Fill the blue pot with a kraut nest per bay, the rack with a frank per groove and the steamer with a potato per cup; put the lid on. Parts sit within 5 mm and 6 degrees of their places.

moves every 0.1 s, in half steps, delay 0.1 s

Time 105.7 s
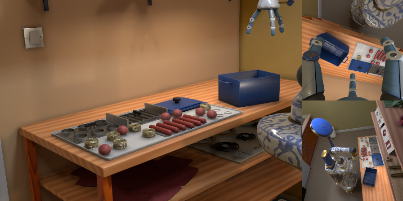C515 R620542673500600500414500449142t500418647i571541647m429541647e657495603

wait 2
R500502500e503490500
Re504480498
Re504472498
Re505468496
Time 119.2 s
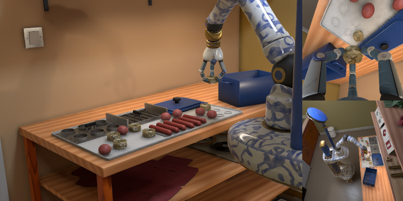C515 R564592687499597525419485556047t500469647i528516647m473515647e580500598

R575488567505520503500
R573490563506518502500
R556492549504514501500
R535496530502510501500
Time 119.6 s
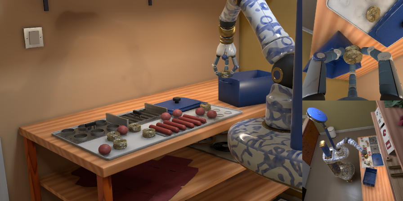C515 R581589702501596528429481568047t500469647i528516647m473515647e584505607

R517498514502506501500
hold
hold
hold
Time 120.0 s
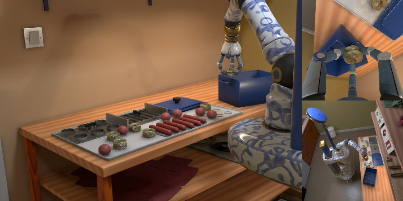C515 R586589706502596529432480571047t500469647i528516647m473515647e586508610

hold
B500495500
B500486500
B500475501
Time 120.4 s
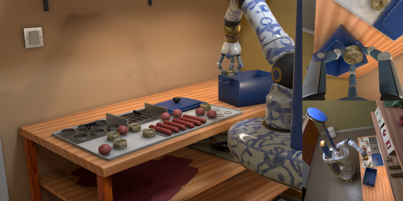C515 R586588706502596529432480571047t500469647i528516647m473515647e586508610

B500466501
B500459500
B500455500
B500451500
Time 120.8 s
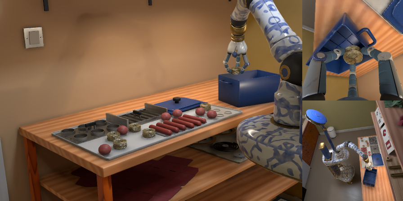C515 R596589716502596529432480571047t500469647i528516647m473515647e596508620

R502500501 B500451501
B500452501
B500456500
B500463500
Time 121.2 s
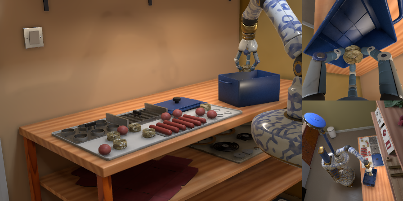C515 R609589729502596529432480571047t500469647i528516647m473515647e611508634

B500471500
B500481500
B500491500
hold
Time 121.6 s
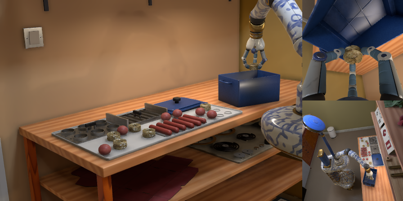C515 R621589740502596529432480571047t500469647i528516647m473515647e621508644

hold
hold
hold
R502516504
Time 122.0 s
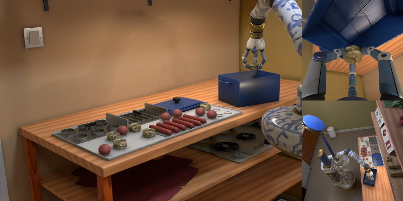C515 R621589740502596529432480571047t500469647i528516647m473515647e621508644

R507536507
R509562511
R506580512
R505592511
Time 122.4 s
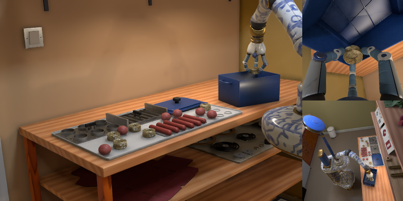C515 R622596742502596529432480571047t500469647i528516647m473515647e622511647

R506594509
R504586508
R504572508
R504550505
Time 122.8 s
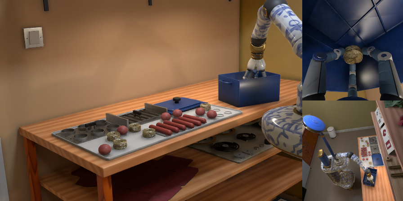C515 R623616744502596529432480571047t500469647i528516647m473515647e621520654

R502530501i498498499m502499499
R500514500t500501500i499499500m501500500
Rt500499500i501500500m499500500
Rt500498500i501501500m499501500
